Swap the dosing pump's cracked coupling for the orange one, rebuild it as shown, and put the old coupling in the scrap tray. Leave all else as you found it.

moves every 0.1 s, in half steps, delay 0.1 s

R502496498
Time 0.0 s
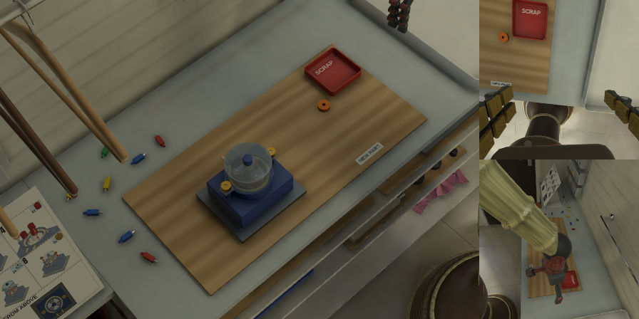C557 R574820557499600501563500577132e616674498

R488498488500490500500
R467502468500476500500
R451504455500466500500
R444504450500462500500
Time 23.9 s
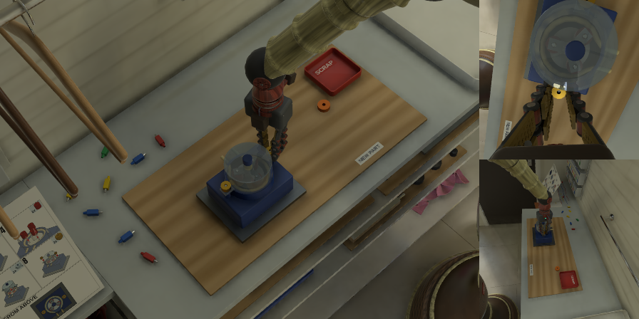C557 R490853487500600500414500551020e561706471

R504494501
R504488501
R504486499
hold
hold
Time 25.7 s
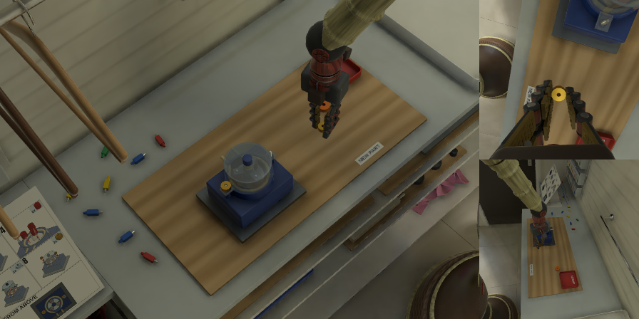C557 R522850500499600500414499551020e577693479

R592540537
R590542537
R590548535
R588552533
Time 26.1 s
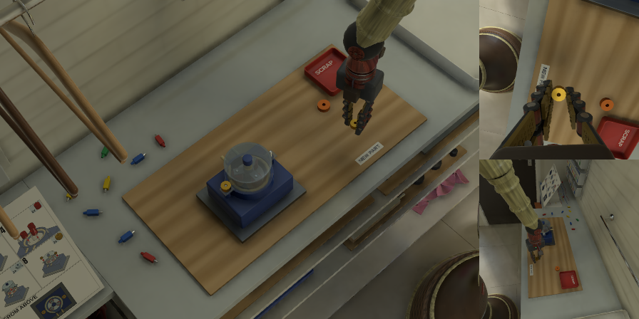C557 R541859508499600500414499551020e582695487

R577556531
R566560525
R541556516
R517546506
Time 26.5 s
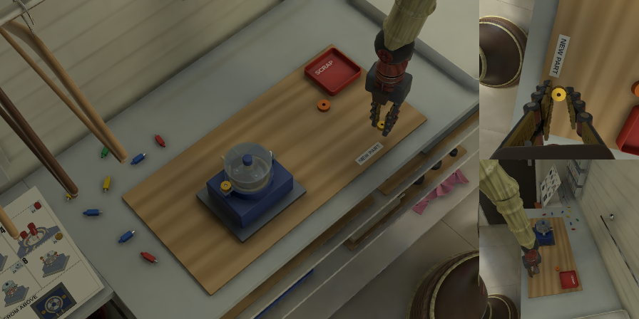C557 R558872514500600500414500551020e583703497

R502530502500500500500
R500516500
R502504500
hold
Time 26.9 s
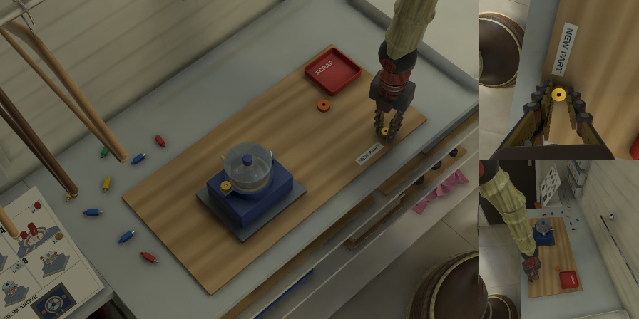C557 R559880515500600500414500551020e581709500

hold
Re481502509
hold
hold
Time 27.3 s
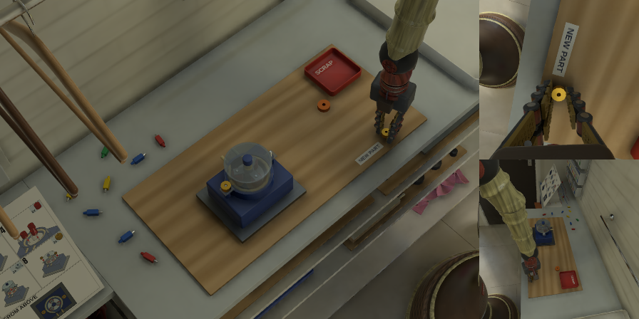C557 R560880515500600500414500551020e580709501

R502496500500500500512
hold
hold
hold
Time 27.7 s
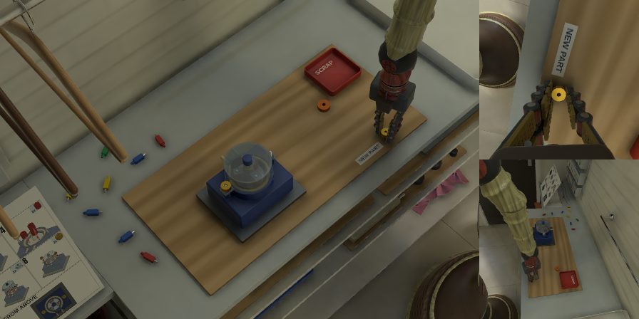C557 R559880515500600500414500551020e580709501

hold
hold
hold
hold
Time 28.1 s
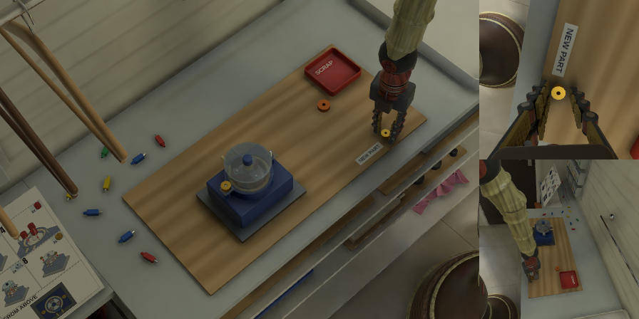C557 R559880515500600500414500551032e580709501

hold
hold
R500470498500504500540
R491440497500510500540
R470422488500518500540
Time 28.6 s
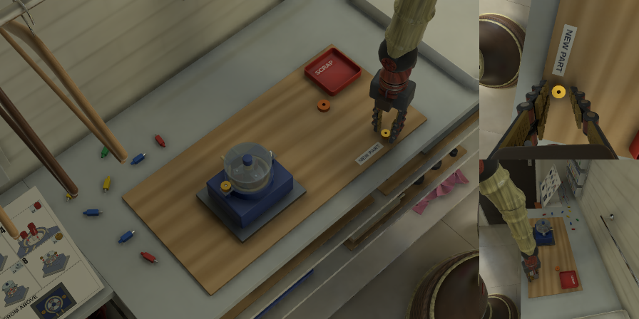C557 R559876515500600500415500553032e581707500

R450422479500526500540
R429428472500528500540
R421436469500530500540
R416442468500530500540
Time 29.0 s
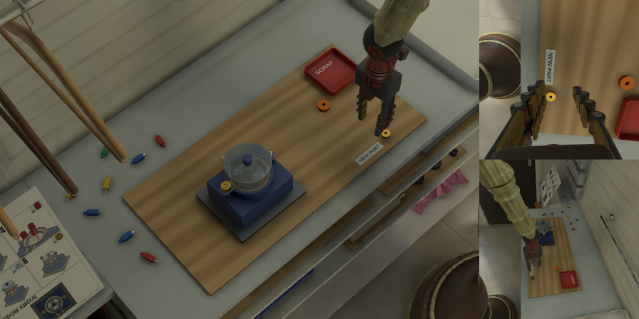C557 R547861510500600501426499568048e583696491

R416446468498530500540
R414448468498530500540
R412452467498530500540
R410454465500530500540
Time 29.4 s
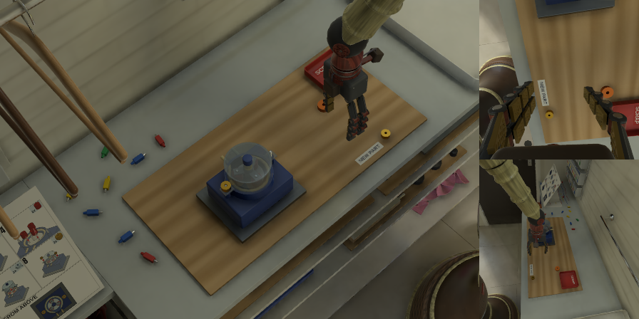C557 R529850503500600501443500582084e580692482

R412458465500530500540
R412460465500528502535
R410462463498528502500
R410466463498530502500
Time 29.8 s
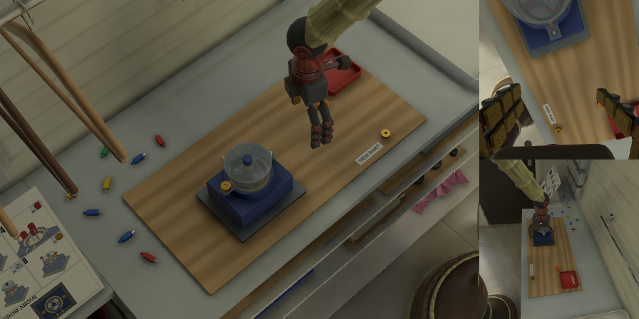C557 R509841495500600501463499593119e575692475

R408468465500530502500
R408470463500530502500
R407474461500528502500
R407480461500528502500
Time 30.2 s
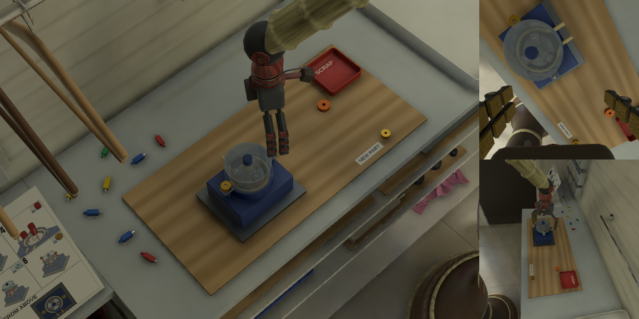C557 R488835487500600501485499599132e567696470

R408486463500528502500
R410496465498528502500
R418510468498526502500
R444524478500522502500
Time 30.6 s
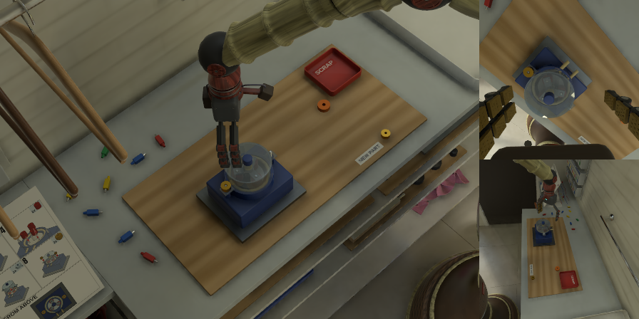C557 R468834479501600500506500600132e558706466

R472530488500516502500
R493520495
hold
hold
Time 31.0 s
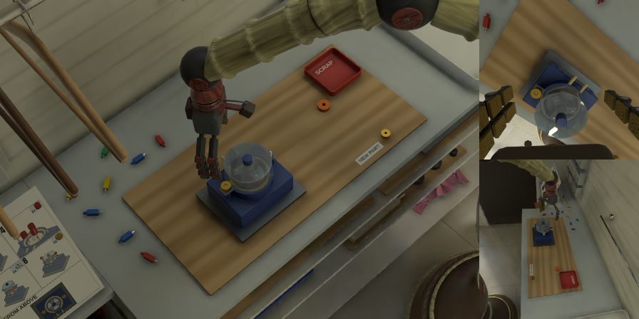C557 R462839477501600500516500599132e552715465

hold
R502524500
R500550500
R502566500
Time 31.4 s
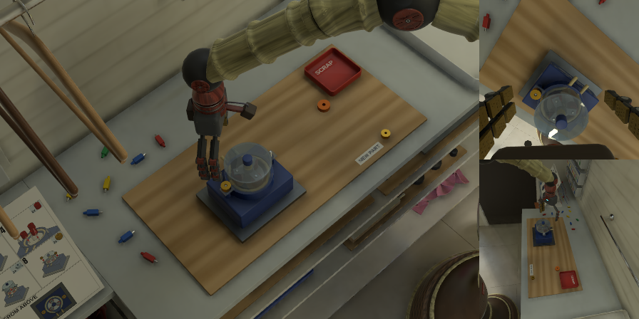C557 R462843477500600500515500599132e551716465

R500560502
R504554501
R506544501
R507522505
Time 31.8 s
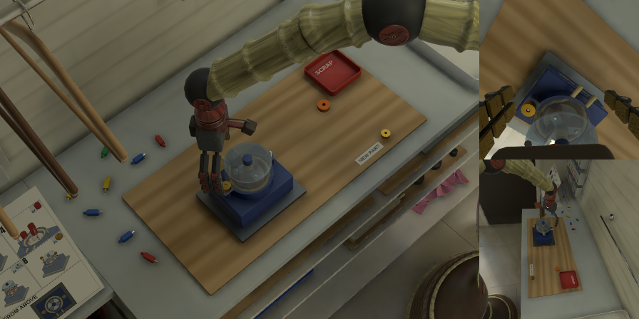C557 R462856477501600500515500599132e547725465

R508504511
R506494511
R505496505
hold
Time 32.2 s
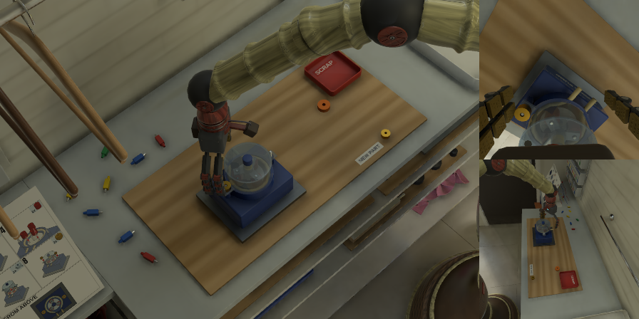C557 R462858478500600500515500599132e547727466

hold
R516496502
R528496500
R538496498
R540496498
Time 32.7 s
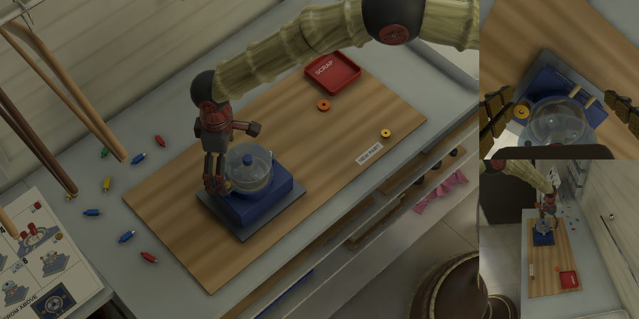C557 R464859478500600500516500599132e548725466

R540496498
R538496496
R523496495
R505496493
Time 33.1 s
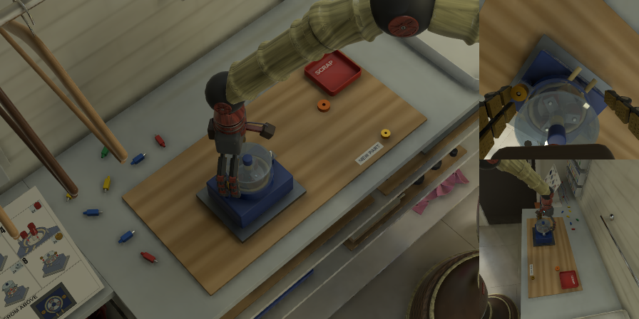C557 R471858477499600500516500599132e551720466

R462496500
R428498507
R447498512
R488498512
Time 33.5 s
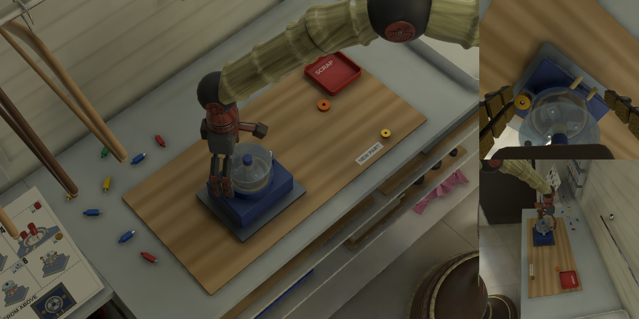C557 R464858477500600500515500599132e548725466

R521492507
R534490499
R538492498
R536494499
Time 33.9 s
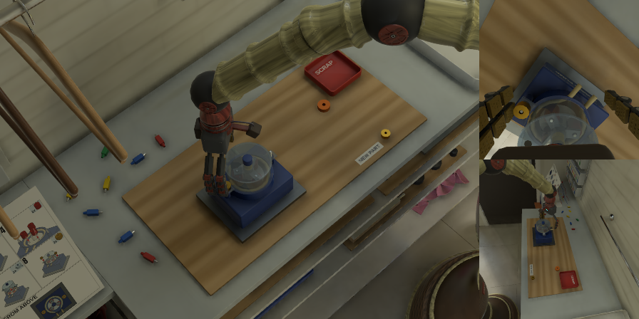C557 R465859478500600500516500599132e548725466

R534498497
R536498497
R525496494
R507496493
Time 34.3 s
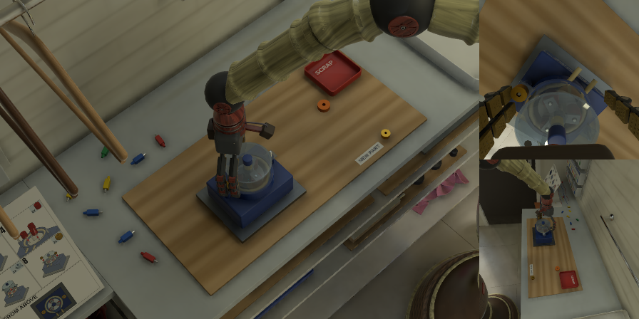C557 R471858477499600500516500599132e551720466

R461496498
R428498507
R447500512
R488498512
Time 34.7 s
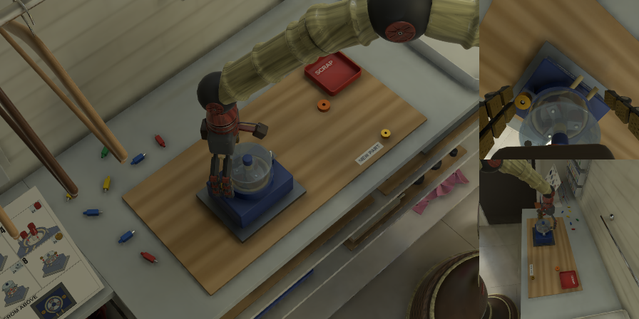C557 R464858477500600500515500599132e548725465

R521492507
R534490499
R538492498
R538492498
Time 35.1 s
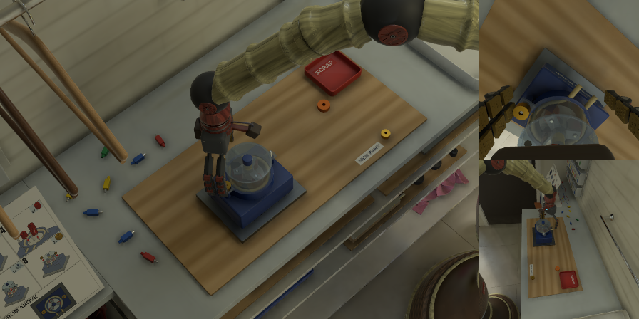C557 R464859478500600501516499599132e548725466

R536496497
R534496497
R523496495
R507496493
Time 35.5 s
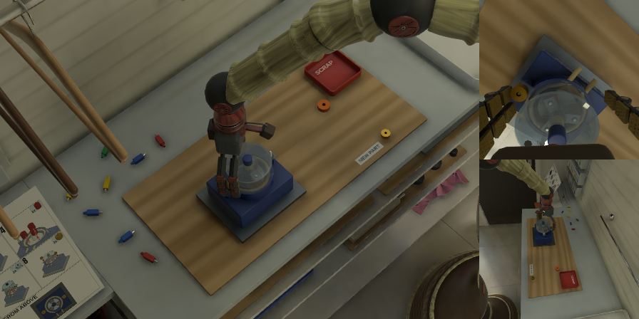C557 R471858477499600501516500599132e551720465

R461496498
R428498507
R447500512
R488498512
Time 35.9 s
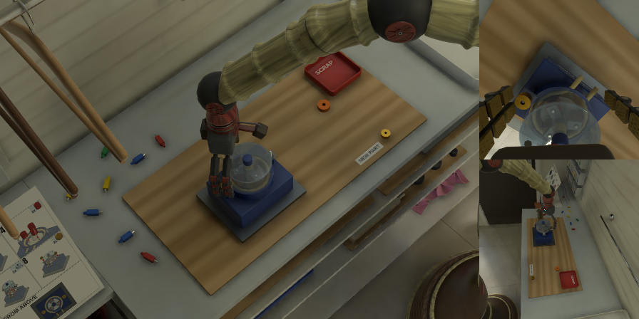C557 R464858477500600500515500599132e548725465

R519492507
R534490499
R538492498
R538494498
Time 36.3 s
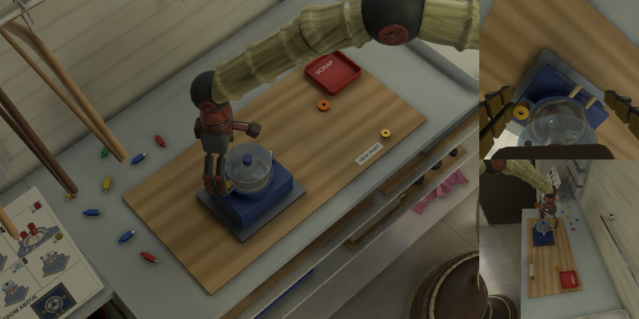C557 R464859478500600500516500599132e548725466

R536498497
R536498497
R523496495
R505496493
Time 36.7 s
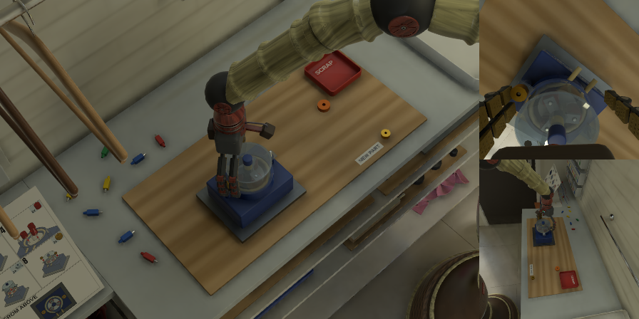C557 R471858477499600500516500599132e551720466

R461496498
R430498506
R447500512
R486498512
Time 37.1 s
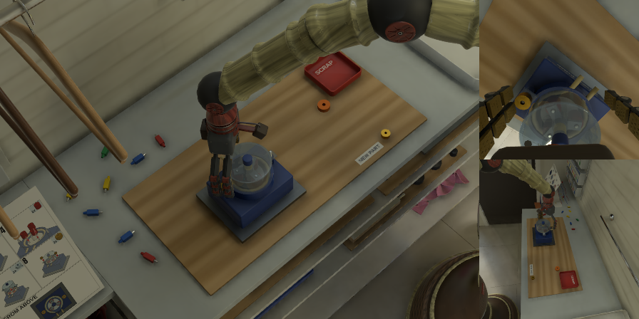C557 R464858477500600500515500599132e548725465

R507492509
hold
hold
hold
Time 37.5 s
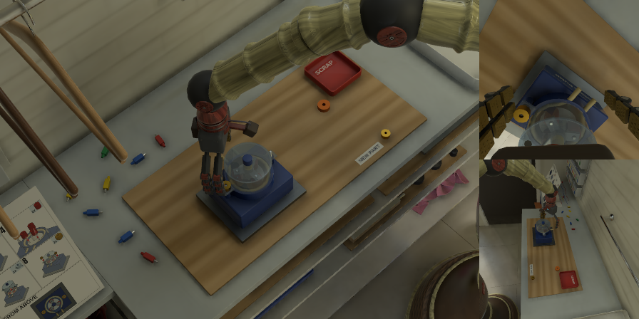C557 R462858478500600500515500599132e547727466

R514498502
R528498500
R538496498
R542496498
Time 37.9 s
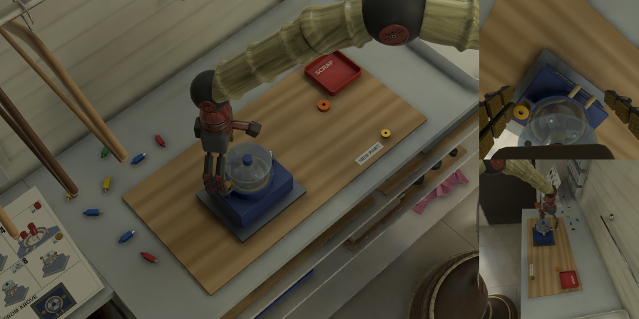C557 R464858478500600500516500599132e548725466

R540496498
R538496496
R525496494
R505496493
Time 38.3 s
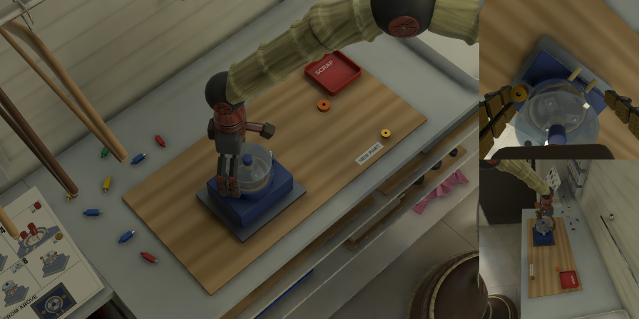C557 R471858477499600500516500599132e551720466

R460496500
R428498507
R447500512
R490498512
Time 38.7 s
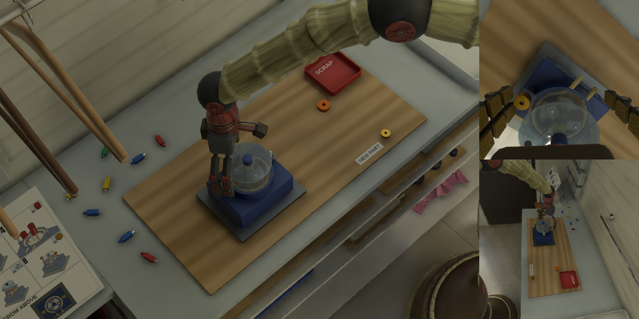C557 R464858477500600500515500599132e548725466

R521492507
R534490499
R538492498
R538494498
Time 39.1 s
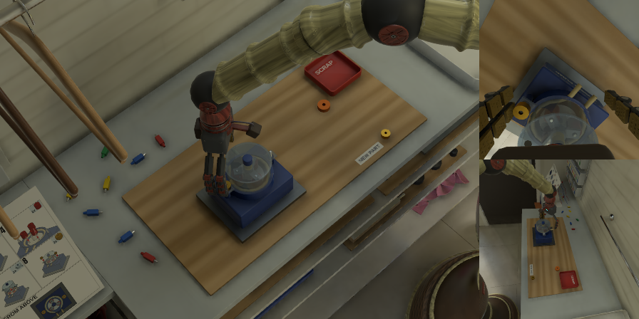C557 R465859478500600501516500599132e548725466

R536496499
R534498497
R523498495
R507498493
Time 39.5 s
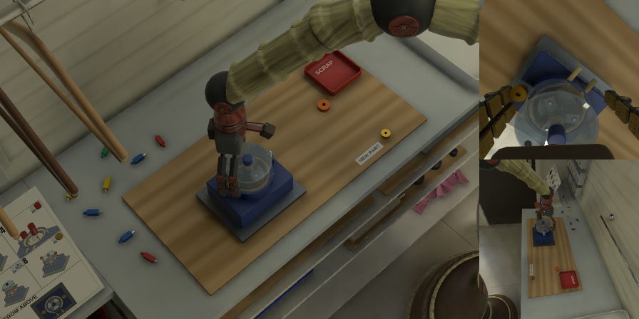C557 R471858477499600500516500599132e551720466

R464496499
R428496509
R445498512
R488500512
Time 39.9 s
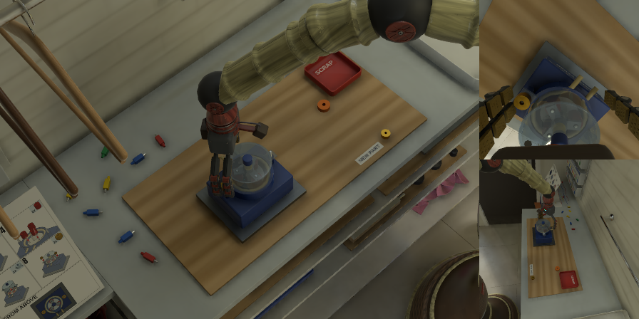C557 R464858477500600500515500599132e548725466

R521492505
R534490499
R538492498
R538494498
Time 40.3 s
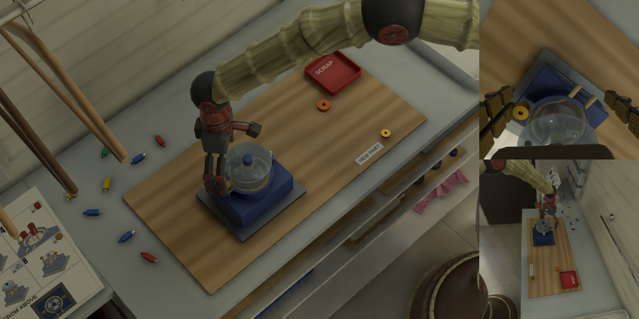C557 R464859478500600500516500599132e548725466

R538494498
R536496497
R525496494
R507496493
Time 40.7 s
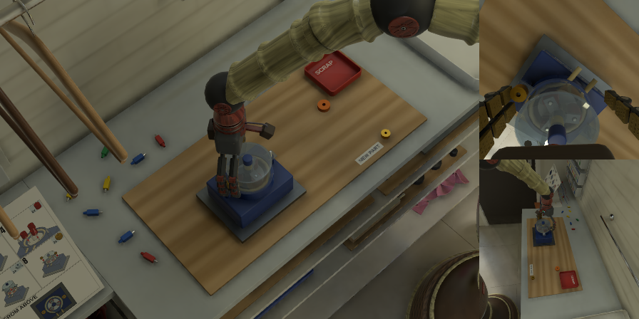C557 R471858477499600501516499599132e551720465

R460496500
R428498507
R447500512
R488498512
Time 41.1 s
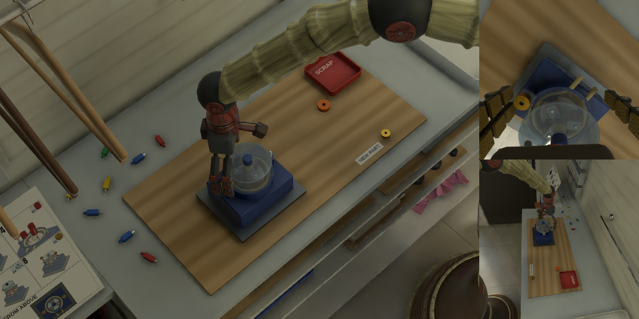C557 R464858477500600500515500599132e548726466

R521492507
R534490499
R538492498
R538494498
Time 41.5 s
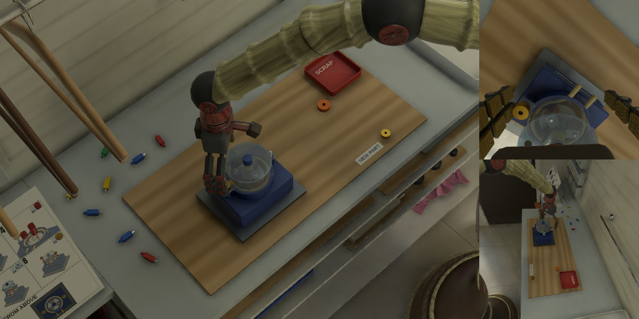C557 R465859478500600500516500599132e548725466

R536496499
R536498497
R525498494
R505496493
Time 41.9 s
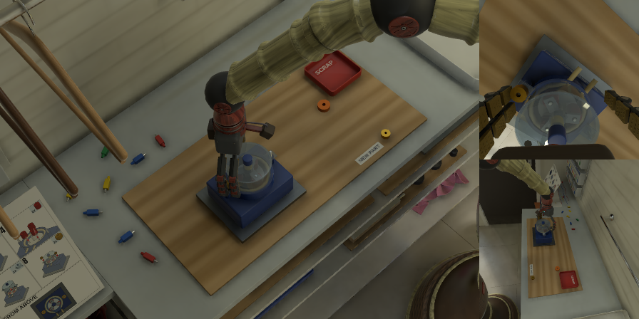C557 R471858477499600500516500599132e551720466

R461496498
R428498507
R445498512
R486498514
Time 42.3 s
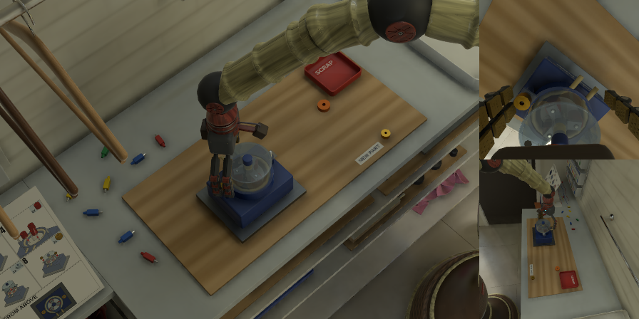C557 R464858477500600500515500599132e548726465

hold
R510490502
hold
hold
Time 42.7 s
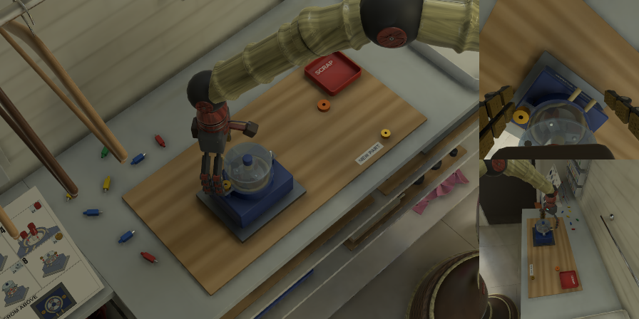C557 R462859478500600500516500599132e547727466

R516496502
R528496500
R538494498
R540496498
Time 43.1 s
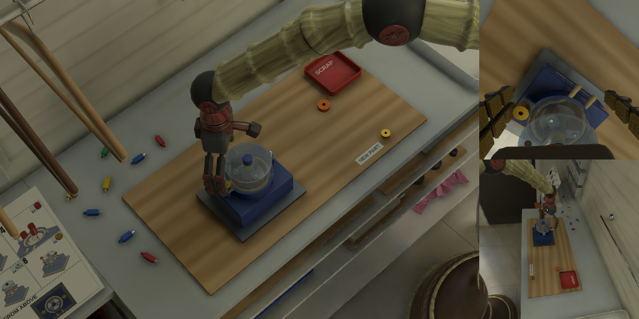C557 R464859478500600500516500599132e548725466

R538496498
R538496496
R527496494
R505496493
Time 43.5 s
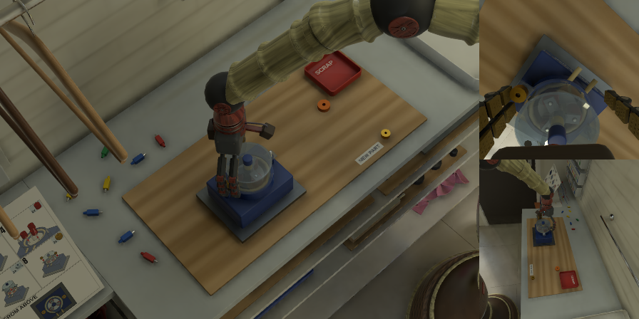C557 R471859477500600500516500599132e551720466

R459496498
R428498507
R445498512
R490498514
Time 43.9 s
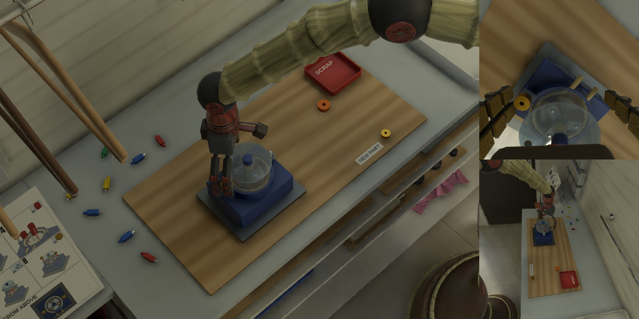C557 R464858477500600500515500599132e548726465

R521492507
R534490499
R538492498
R538494498
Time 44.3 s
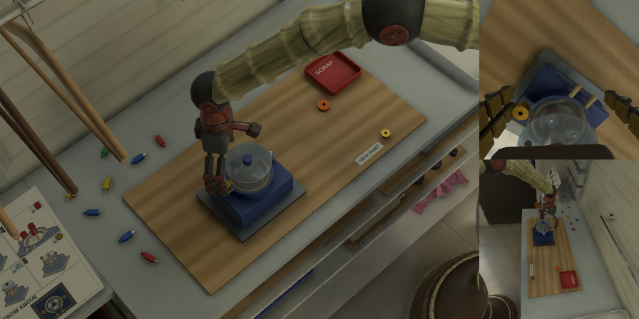C557 R464859478500600500516500599132e548725466

R536496499
R536496497
R525496494
R507496493
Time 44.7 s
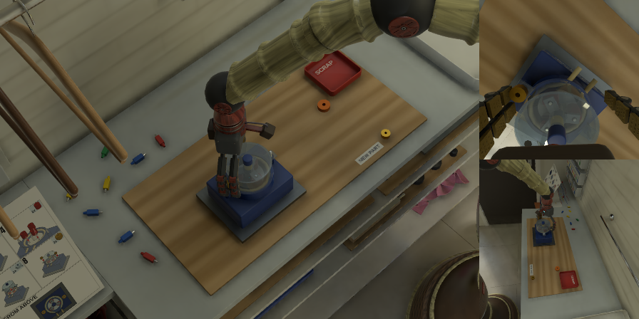C557 R471859477499600500516500599132e551720466

R462498500
R428498507
R445498512
R488498512
